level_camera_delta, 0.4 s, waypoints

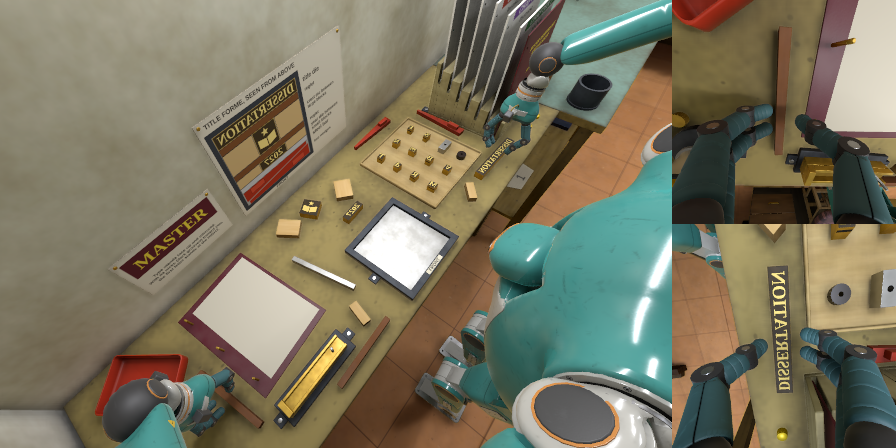R 418 680 660, -15 98 -15, -72 0 69, 36, tips 0 -27 145, 12 26 146, -12 26 146. L -284 682 26, 6 99 9, 53 -11 84, 24, tips 0 21 146, 12 -20 146, -12 -20 146. Base. Camera 740, -7 85 52, 100 8 0

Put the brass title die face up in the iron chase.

R501523497500500500501t500500500i500500500m500500500 L500500500500500500501t500501500i500500500m500500500 B500500500
